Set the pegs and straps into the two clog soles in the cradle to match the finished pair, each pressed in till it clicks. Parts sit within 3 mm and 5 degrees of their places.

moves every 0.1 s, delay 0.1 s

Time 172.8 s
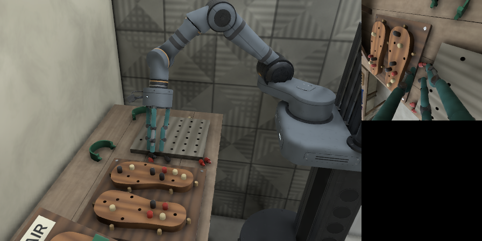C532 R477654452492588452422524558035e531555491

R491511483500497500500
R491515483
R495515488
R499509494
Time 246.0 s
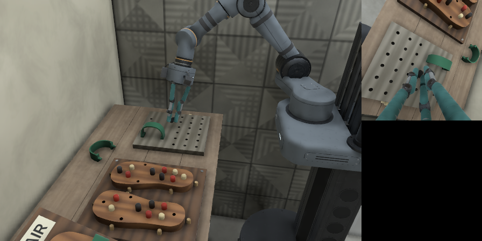C532 R491649490477592469447461425019e556548508

R500520506
R500511500
R500504500501500500511
R500500500500500500500
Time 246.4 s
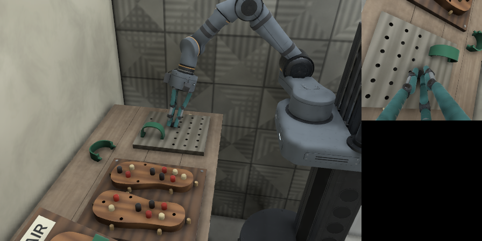C532 R491656493473591469441459430019e556551511

hold
hold
R500499500
R500490500
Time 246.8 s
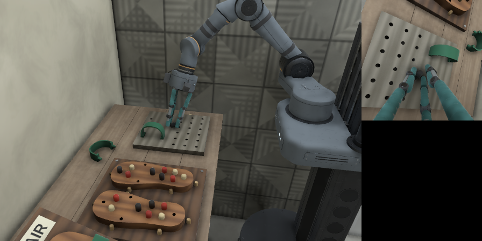C532 R491656493473591469441459430030e556551511

R500479500502497500500
R500473500507485503500
R500474499512472505500
R500484499515463505500
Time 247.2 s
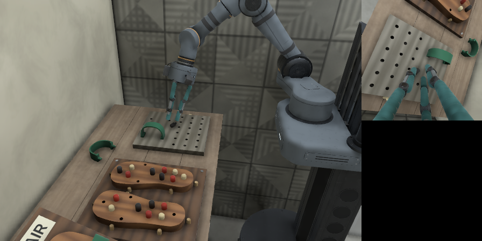C532 R491647494475593472453463420030e559547510

R499494499516458505500
R498500499516456504500
R499500499515455503500
R499500499514455502500
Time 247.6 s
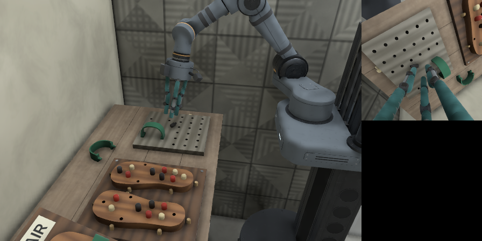C532 R491644493482596480506481402030e556546506

R499500500513455501500
R499500499512454499500
R499501499511454498500
R500504499509458498500
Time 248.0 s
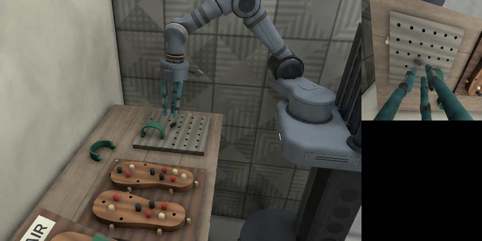C532 R491644493493599491573500432030e551546502

R500507500508462497500
R500508500506471497500e490508493
R499507499503481498500
R500504500501491499500
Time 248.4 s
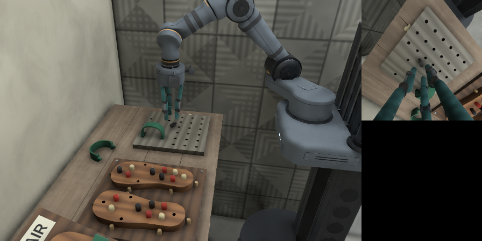C532 R491647493499600500597501477030e545549498

R500502500501497500500
hold
hold
hold
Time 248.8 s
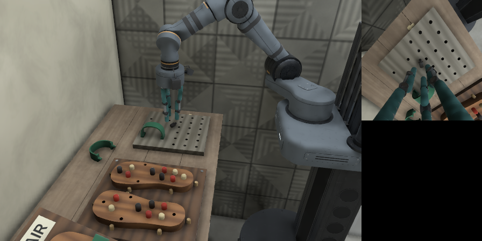C532 R491647493500600501598501482030e544550497

R500511500500497500500
R500522499500494500500
R500523499500495500500
R500518499
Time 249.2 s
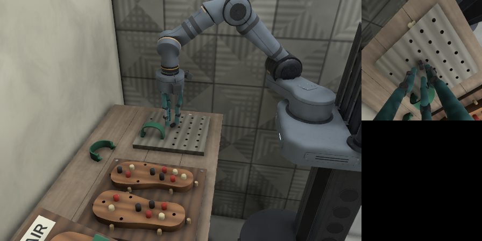C532 R491652492500600501599501486030e543551497

R501510500
R501503500500500500487
hold
hold
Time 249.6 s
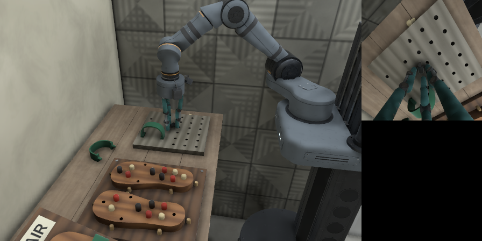C532 R491657492500600501599500488030e541553497

hold
R499498500
R500489499500501500500
R500477497500504500500
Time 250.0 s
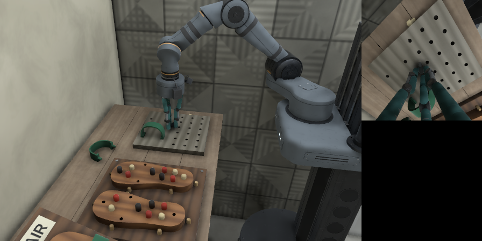C532 R491656492500600501599500488019e541553497

R499469490503516499500
R497468481505529499500
R495479473508539499500
R495492471509544500500
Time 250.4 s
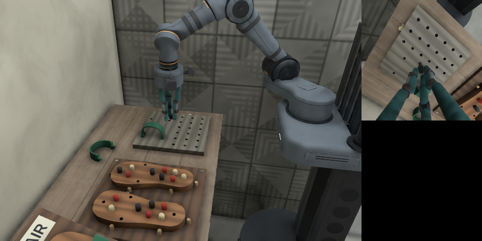C532 R490643487501600505591501459019e543549493

R495499470510546502500e485510471
R495501470510546504500
R496501469510546505500
R495501469511546507500
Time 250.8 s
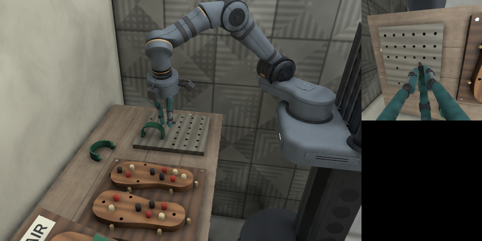C532 R488643475505599516552511415019e537552481

R495501470512545508500
R496500470512545509500
R495500471512544511500
R495500471513543512500e485520466
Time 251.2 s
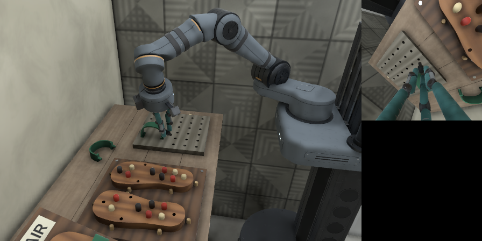C532 R486643462510595528485530406019e529557466

R495501470513543514500
R495501470514543515500
R495501470514541516500
R496505472513538516500
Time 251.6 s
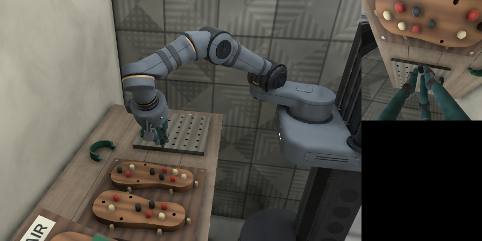C532 R483643447514590541421535450019e522566451

R497515480510529513500
R498524488507518508500
R499523495503508504500
R500518498
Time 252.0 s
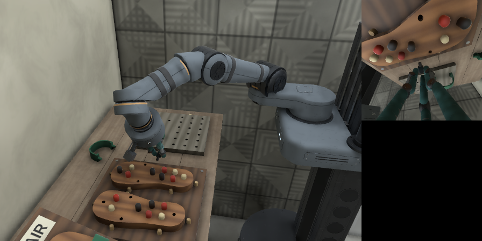C532 R482650440517586548404526487019e517575438

R500509500
R500503500
hold
hold
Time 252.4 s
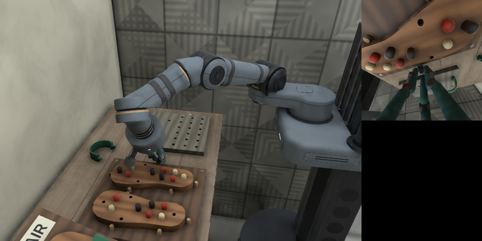C532 R482654439516587547404525488019e517579438

hold
R498500497
R497500494
R497497494498499501500
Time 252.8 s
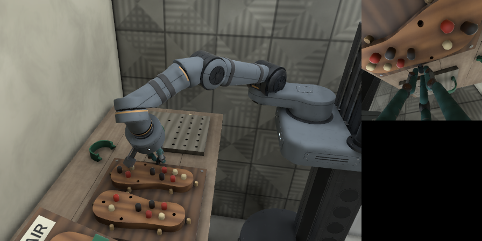C532 R481653439516587547404525488019e517579437

R499494496495499502500
R499493497488500504500
R499495496483500505500e515491536
R499496496482500506500
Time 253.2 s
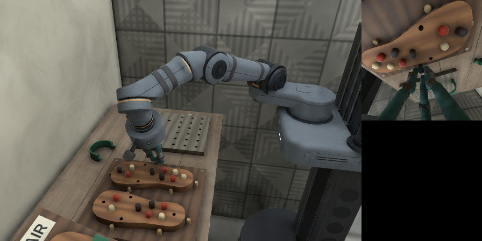C532 R481651437512592537403519484020e519576441

R499496496485500505500
R499491497
R499487498497499500500
R494489492498491500500
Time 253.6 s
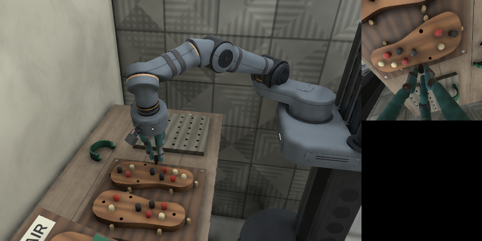C532 R480648436506598520402510481019e524573453

R487492486497482500500
R479492476497471501500
R474493469497462502500
R472494466498457502500
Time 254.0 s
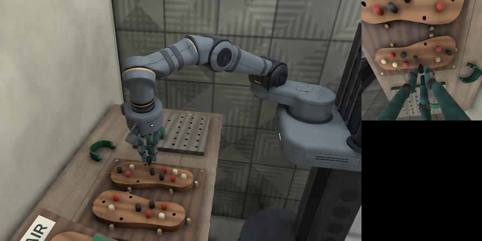C532 R474644428499599517414508450019e523571450

R472495468499456503500
R472498468501456504500
R472500468502455505500e496509482
R472501467503457505500
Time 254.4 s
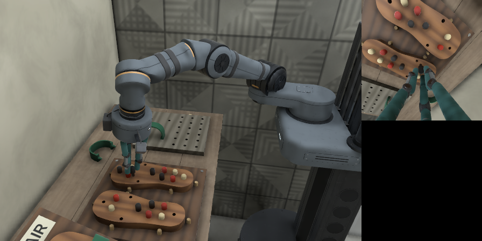C532 R462643414486598512462506408019e520571440

R472503468504459506500
R473506468504465505500
R474507470504472505500
R479507477503482504500
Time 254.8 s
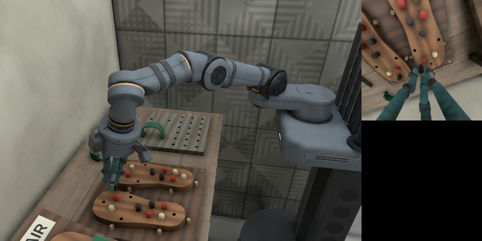C532 R450644400474596506518511402019e517576431

R487506485502490503500
R493502493501495502500
R497500498
hold
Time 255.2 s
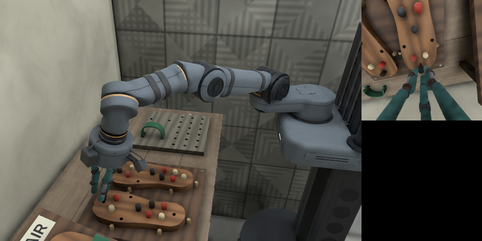C532 R445646394471595505531515406019e515580424

hold
hold
R499502500499500497495
R497505501499500493500
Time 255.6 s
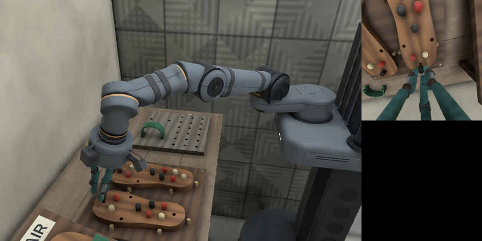C532 R445646394470595505531515406019e515580424

R497506500499500493500
R498506499499500496500
R498505501
R498504502
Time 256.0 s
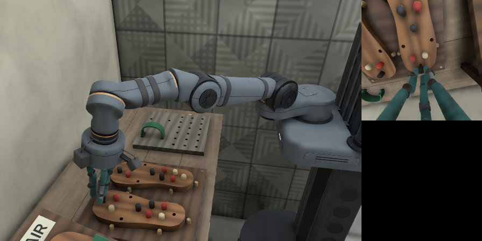C532 R444649394479598503532510406019e511585419

R500504500
hold
hold
R500501500
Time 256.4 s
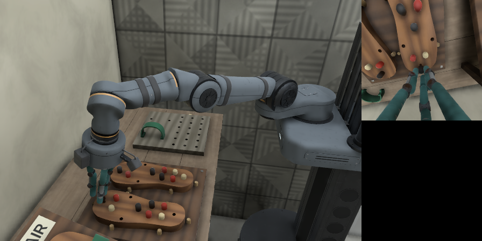C532 R444649395478598503532510406019e511586420

R500498500
hold
R500498500
hold
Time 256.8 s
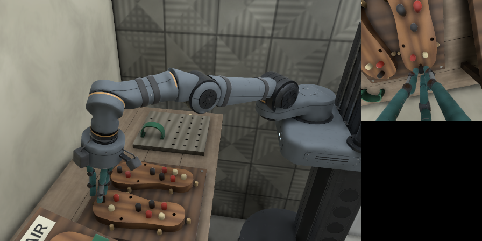C532 R444648395479598503532510406019e511586419

hold
hold
R499500501501500504500e505482507
R499499501502500507500e512468511
R501499500501500506500
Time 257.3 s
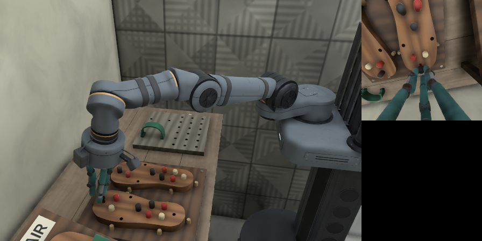C532 R443649395477597504532512406019e512583420

R501501499
R500504499
R499504500
R500503500
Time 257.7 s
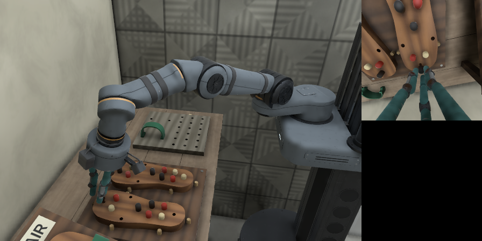C532 R443649395471596505531514406019e514577422

hold
hold
R500506500500500499492
R500510500
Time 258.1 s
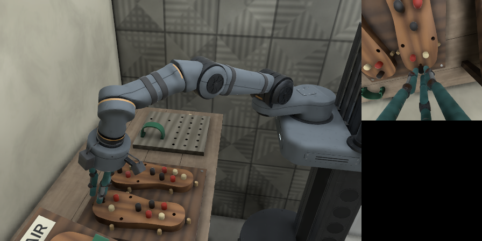C532 R443649395471596505531514406019e514577422

R500515500500500500500
R500520500
R499519500
hold
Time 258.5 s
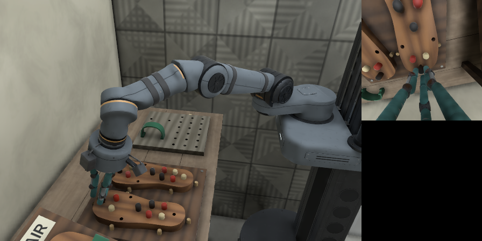C532 R444650395470595504531514406019e515577423

hold
R498509501
R499501501500500500500
R499496500
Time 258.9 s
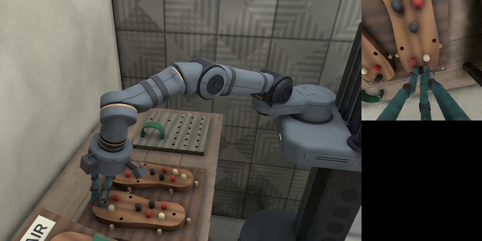C532 R444652395471596505531514406019e514578423

R499492500
R500492500500500500500
hold
R499498500
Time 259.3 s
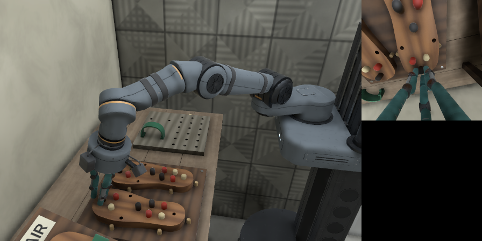C532 R444651395472596505531514406019e515577423

hold
hold
R500501500
R500503500
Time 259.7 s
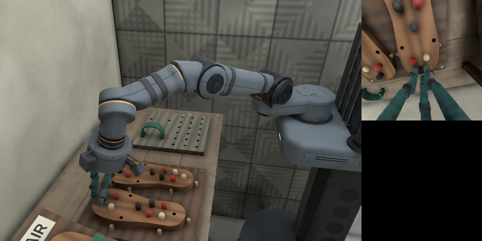C532 R444650395472596505531514406019e515577422

R500504500
R501504500
R501503500
R502502500
